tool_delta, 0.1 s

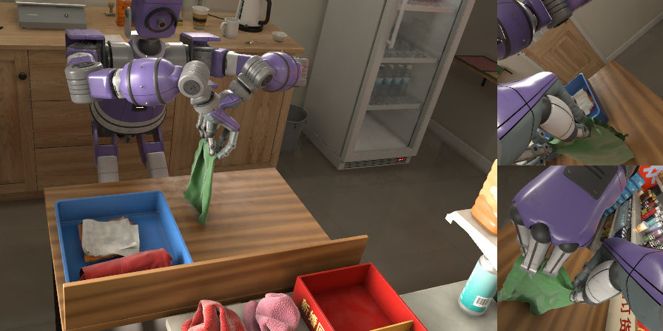R 23 687 1182, -6 99 -12, 92 10 38, 0, tips 15 36 126, 22 51 126, 4 51 127, -13 47 121. L -7 686 1262, -6 99 -14, 92 11 38, 0, tips 13 -36 125, 20 -49 125, 4 -50 126, -12 -47 122. Base. Camera 927, 8 52 85, 99 -16 0

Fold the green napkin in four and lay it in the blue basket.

R494482484500500500500t502522492i499491496m500493496r500500500 L493482485500500500500t504481494i499511496m501505497r500500500 B500500500
